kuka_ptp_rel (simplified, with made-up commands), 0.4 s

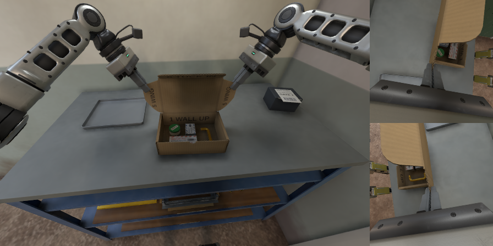R joints 102 46 -94 69 123 -84 -67, 542 -223 186, 3 50 -86, 100 0 3, 2. L joints 82 23 -54 65 92 -96 -53, 557 84 185, 0 -50 -87, -100 6 -4, 2. Torso joints 366. Base. Camera 123 -8 406, 74 -7 -67, -10 -100 0

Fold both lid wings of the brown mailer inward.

R: PTP_REL {A1 4.63, A2 7.21, A3 -4.86, A4 18.14, A5 -7.50, A6 14.85, A7 30.74}
R: GRIP(0.0)
L: PTP_REL {A1 -4.14, A2 7.57, A3 0.37, A4 18.16, A5 -6.67, A6 7.86, A7 28.62}
L: GRIP(0.0)
SET_torso({t1 1.2})
